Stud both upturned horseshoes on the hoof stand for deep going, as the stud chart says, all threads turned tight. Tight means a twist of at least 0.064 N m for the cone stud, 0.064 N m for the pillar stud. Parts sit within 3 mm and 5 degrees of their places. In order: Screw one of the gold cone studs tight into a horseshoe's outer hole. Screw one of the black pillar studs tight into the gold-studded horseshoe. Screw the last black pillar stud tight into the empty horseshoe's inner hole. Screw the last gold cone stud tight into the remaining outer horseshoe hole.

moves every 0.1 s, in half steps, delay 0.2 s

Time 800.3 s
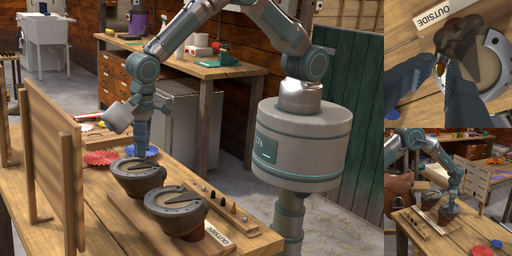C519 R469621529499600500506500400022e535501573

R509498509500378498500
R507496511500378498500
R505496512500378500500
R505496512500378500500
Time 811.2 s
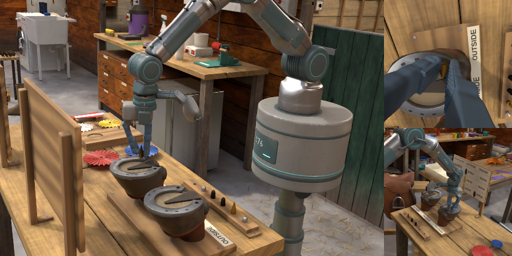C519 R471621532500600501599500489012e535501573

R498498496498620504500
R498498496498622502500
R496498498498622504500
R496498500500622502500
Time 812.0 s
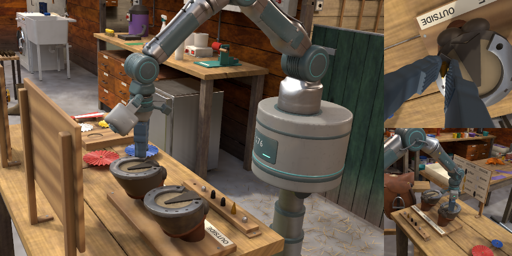C519 R469622530501600500472500404012e534502573

R497498506502622502500
R499498508502622502500
R501498508500622502500
R501498508500618500500
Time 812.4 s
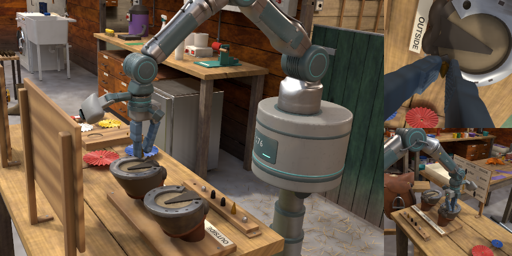C519 R468622531500600500408500460011e533502574

R503498506502598500500
R503498506502570500511
R500498504500538500500
R498496504
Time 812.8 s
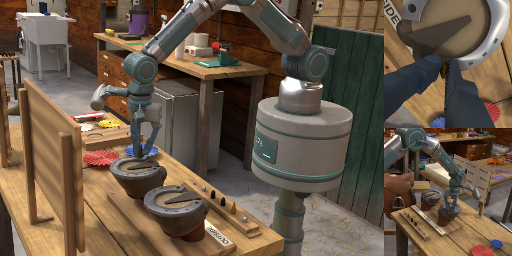C519 R467622532499600500404499529011e533502574

hold
hold
R502498502
hold
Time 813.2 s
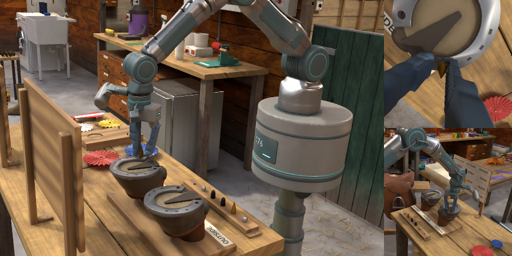C519 R467622533500600500406500535022e533502574

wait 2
R500498500500476500500
R498498498500448500500
R499498494500416500500
R501496492500394500500
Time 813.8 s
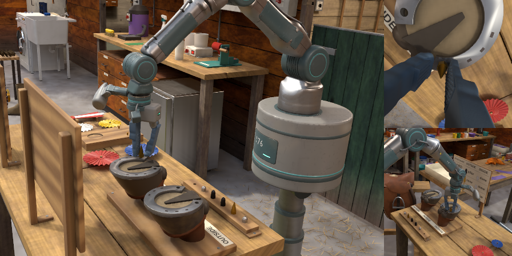C519 R467622532500600500402500518022e533503574

R503496492500382500500
R505496493500378500500
R509498493500378498500
R510498495500378498500
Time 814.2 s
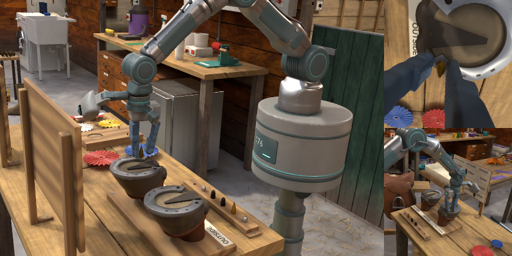C519 R467622530500600500419500442022e533503573

R512498497500378498500
R512498499500378500500
R512496503500378500500
R513496505500378498500
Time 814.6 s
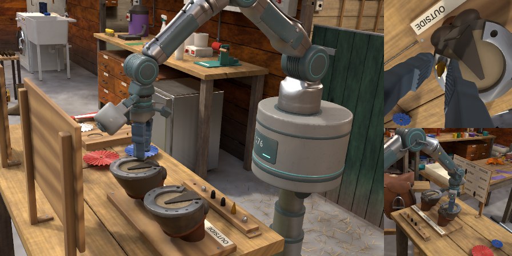C519 R469622529500600501493501400022e534502572

R511496507500378498500
R509498509500378498500
R509498511500378498500
R507498511502378498500
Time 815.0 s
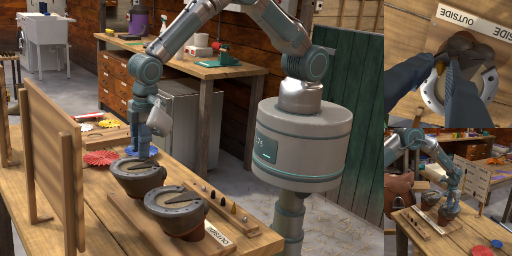C519 R471622530499600500572501431022e535501573

R505496512502378498500
R503496514502378498500
R499498514500378498500
R497498512500378498500
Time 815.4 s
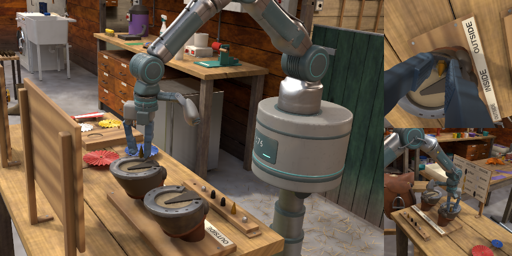C519 R472622532500600500599500511022e535500574

R495498511500378500500
R495498509502378500500
R495496507502380500500
R492496505502384500500
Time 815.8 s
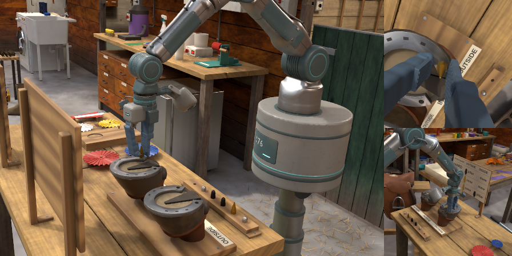C519 R470622534500600500555500583022e535500575

R492498503500402500500
R496498498500428500487
R500498498500462500500
R502498498
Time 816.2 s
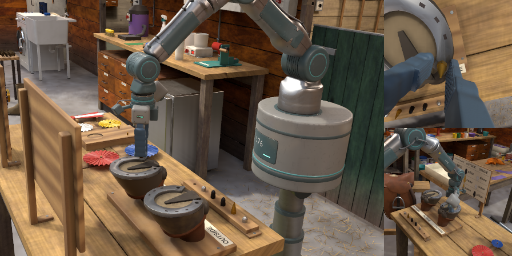C519 R469622534500600500488500599020e534501575

R502498500500500500496
hold
hold
hold
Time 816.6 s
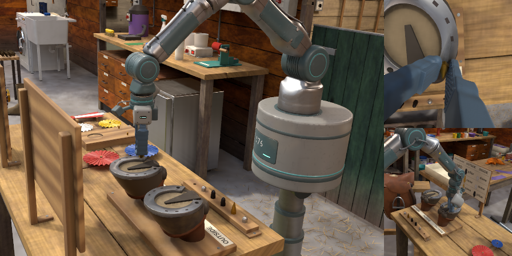C519 R469622533500600501483499598011e534501575

hold
R502498502498524500500
R504498502498552502500
R506498499498584502500
R508498499498606500500
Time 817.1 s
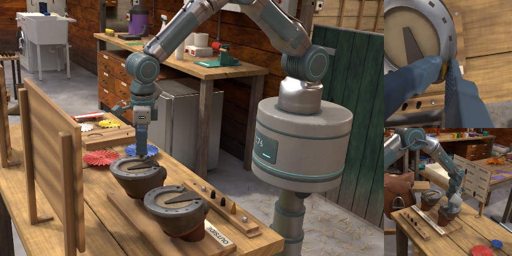C519 R469622534500600501500499600011e534501575

R508498497498620500500
R508498497498622500500
R506498495498622502500
R506498495498622502500
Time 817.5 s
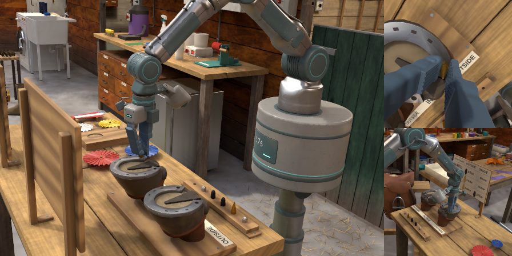C519 R470622533500600501572499569011e534501574

R503498494498622502500
R501498494496622502500
R499498494496622502500
R499498494498622502500
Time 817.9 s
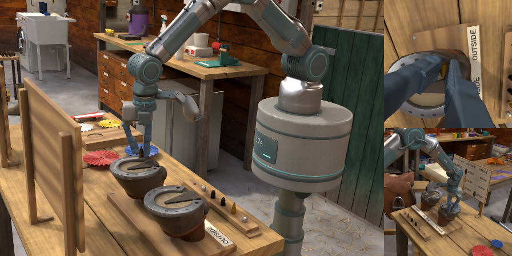C519 R471622532500600501599500488011e535501573

R498498496498622502500
R496498496498622502500
R496498498500622502500
R494498499500622504500
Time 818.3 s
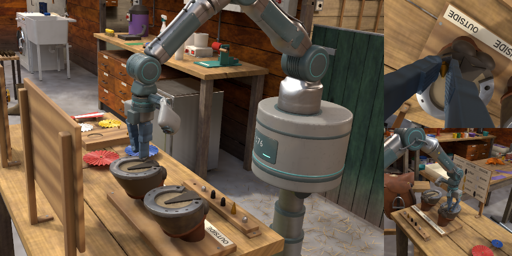C519 R470622530501600500555500416011e534502573

R494498501500620504500
R494498503500620502500
R494498505500622502500
R496498504500622502500
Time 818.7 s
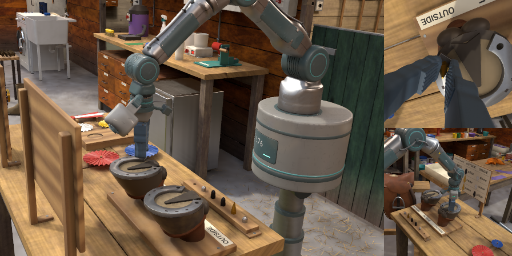C519 R469622530501600500471500404011e533503573

R497498506500622502500
R499498506502622502500
R499498508502622502500
R501498508502618500500
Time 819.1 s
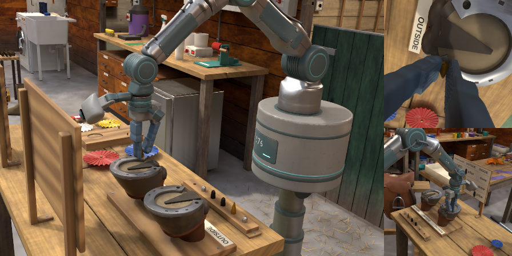C519 R468622531500600500408500461011e533502574

R503498506500598500500
R503498506500572500511
R500498504500538500500
R498498504500514500500
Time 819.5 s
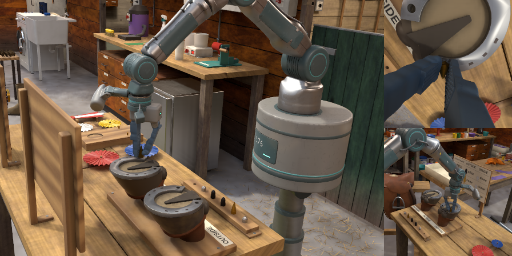C519 R467622532500600500405500530011e533502574

hold
hold
R502496502
hold
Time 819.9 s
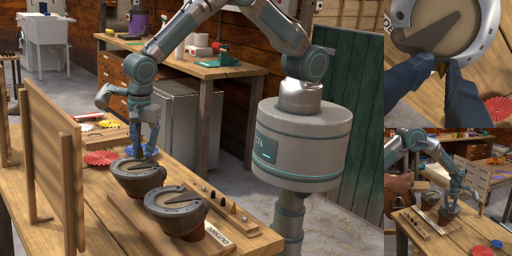C519 R467622533500600500407500536022e533502574

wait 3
R500498500500476500500
R498498498500448500500
R500498496500416498500
R501498494500392498500
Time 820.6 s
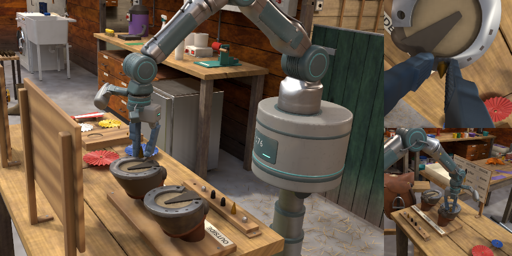C519 R467622532500600500403500525022e533503574

R503498492500380500500
R505498491500378500500
R509498493500378500500
R512498495500378498500
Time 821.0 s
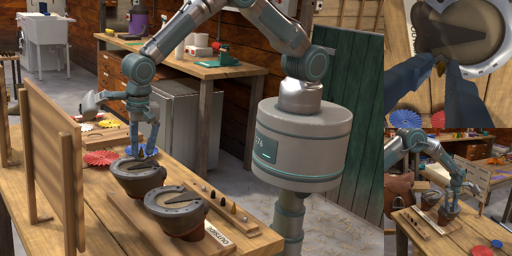C519 R467622531500600500413500451022e533504573

R512496497500378498500
R512496499498378498500
R512496503498378498500
R513496505500378498500
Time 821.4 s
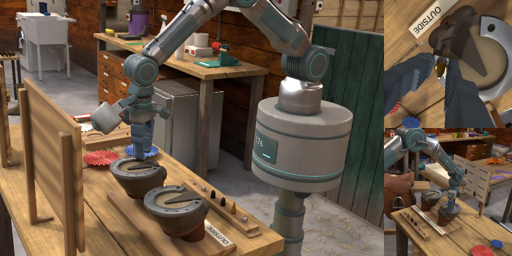C519 R469622529500600501482501402022e534503572

R511498507500378498500
R509498507500378498500
R507498511500378498500
R507496511500378498500
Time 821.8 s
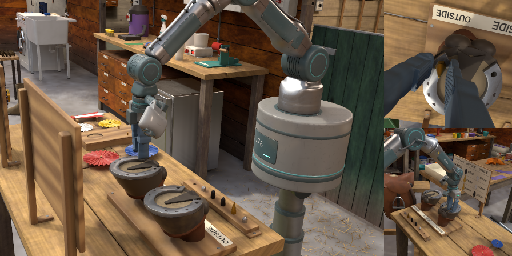C519 R471622530500600500564500423022e535501573

R505498514500378498500
R503498512500380500500
R499498512500380500500
R499496512502378500500
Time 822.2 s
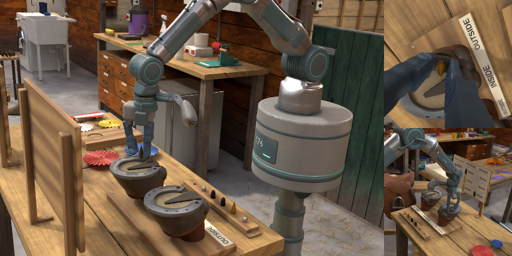C519 R472622532500600500600500500022e535500574

R495496513502378498500
R495496509502378498500
R493498507500378500500
R492498505500382500500
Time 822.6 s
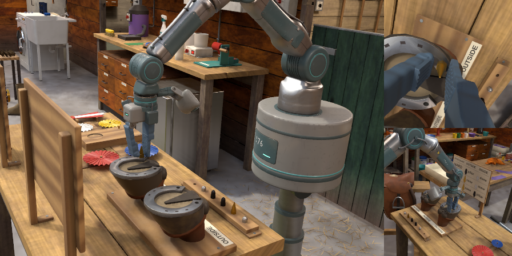C519 R471622534500600500565500576022e534500575

R494498503500402500500
R496498498500428500478
R498498498500462500500
R502498498
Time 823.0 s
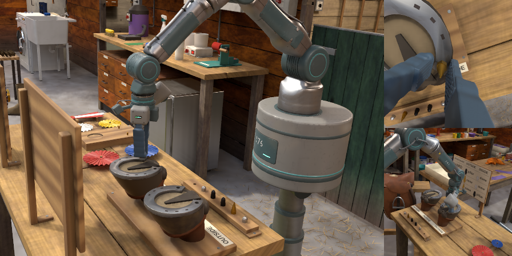C519 R469622534500600500494500600022e534501575

hold
hold
hold
hold
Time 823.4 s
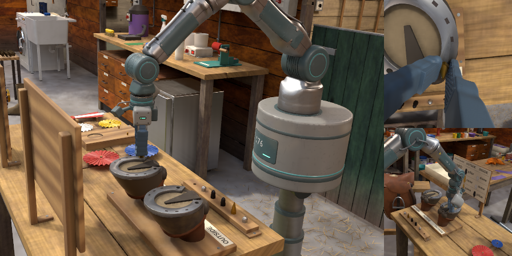C519 R469622533500600501483499599011e534501574

R504496502498524500500
R506496501498550502500
R506496501498582502500
R508498499498604500500
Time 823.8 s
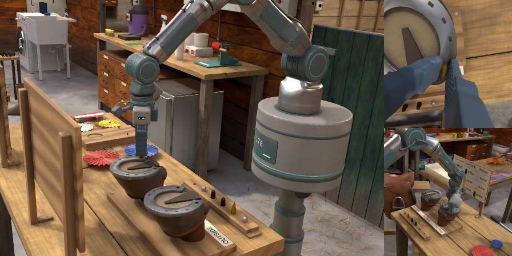C519 R469622533500600501500499600011e534501574

R508498497498618500500
R508498497498620500500
R506498495496618502500
R505498493496618502500
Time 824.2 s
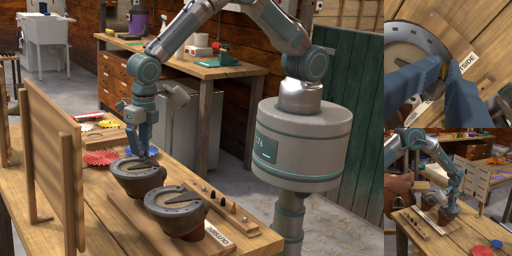C519 R470622533500600502572499570011e534501574

R503498494498620502500
R501498494498620502500
R499498494498618504500
R499498494498618504500
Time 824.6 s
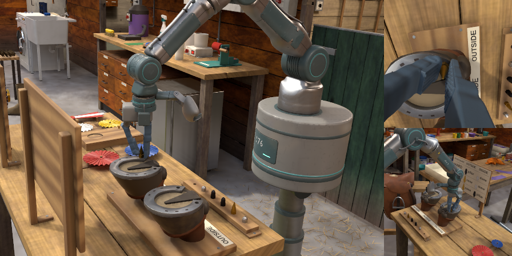C519 R471622532501600501600499492011e534501573

R497498494498618504500
R496498496498620504500
R496498496500620504500
R494498499500620504500
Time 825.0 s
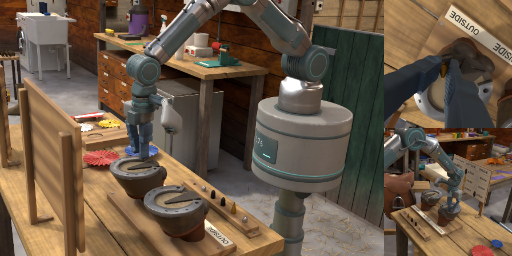C519 R470622531501600500559500420011e534502573

R494498501500618504500
R494498503500618504500
R494498503502616502500
R494498505502614502500
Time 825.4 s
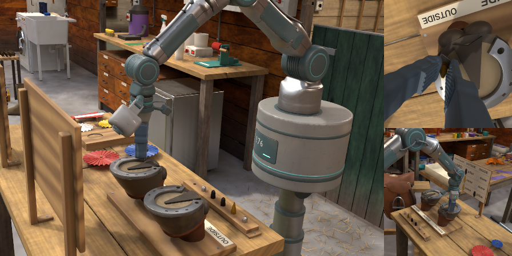C519 R469622530500600499478500402011e533503573

R496498504502604502500
R497498506502594502500
R499498506502580502500
R499498506502570500500
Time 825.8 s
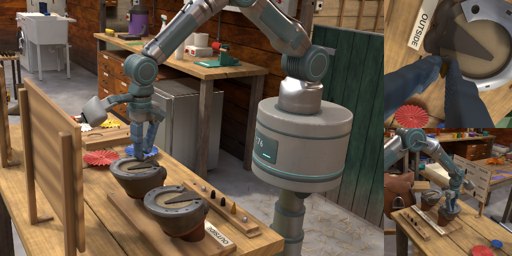C519 R468622531500600500417500444011e533503573

R501498506500560500500
R501498506500554500500
R500498504502546500500
R500498504502540498500
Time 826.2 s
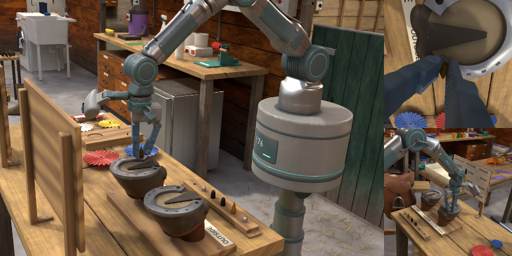C519 R467622531499600499401499486011e533502574

R502498504500534500500
R502498504500530500500
hold
R502498504502506498500
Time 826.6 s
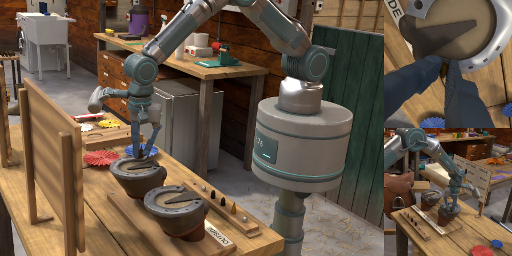C519 R467622532499600500401499512011e533502574

hold
hold
R502498504500500498513
hold
hold
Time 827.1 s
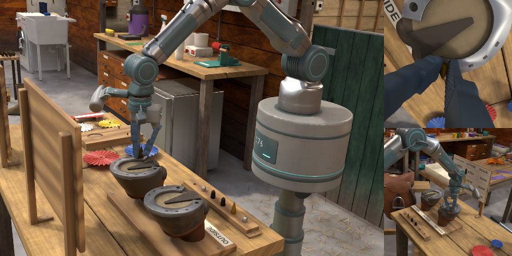C519 R467622532499600500401499514011e533502574

hold
R502496502
R498490502
R496484502500496500500
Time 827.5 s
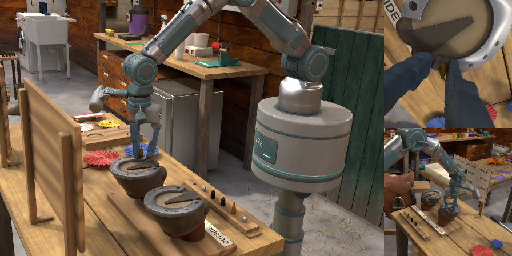C519 R467622532500600500401500514024e533503574

R496476500500476500500
R500468496500450502500
R503458494498420502500
R513450493498398502500
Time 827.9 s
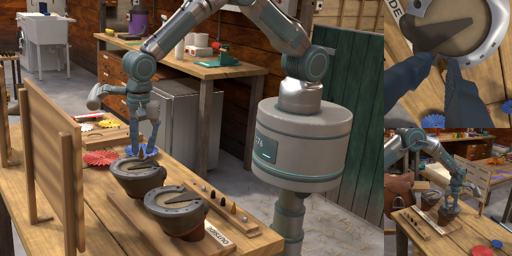C519 R466618532500600501400500497024e534501574

R531452491498386502500
R553460489498384502500
R569474491496384500500
R576486493496384500500
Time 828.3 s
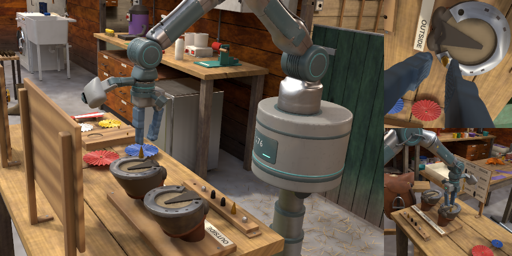C519 R472610530498600498431497428024e540494576

R578496497496384498500
R580498496498384498500
R580500498496384498500
R581502502496384496500
